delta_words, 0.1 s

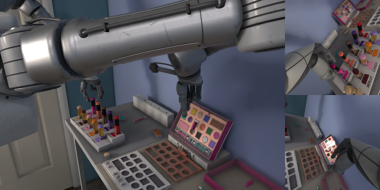R 128 363 726, 0 100 -1, 37 1 93, 14, tips 15 30 134, 16 72 136, 7 47 80, -11 43 71. L -252 496 1123, 0 100 1, -100 0 -9, 26, tips 15 -29 134, 26 -70 135, 6 -72 135, -11 -45 65. Camera 614, -1 39 92, 100 3 0

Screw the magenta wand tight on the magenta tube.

R right 0 close 1t500500500i500499500m500500500r500500500 L right 0 ccw 16 close 1t500499500i499499500m500501500r500501505
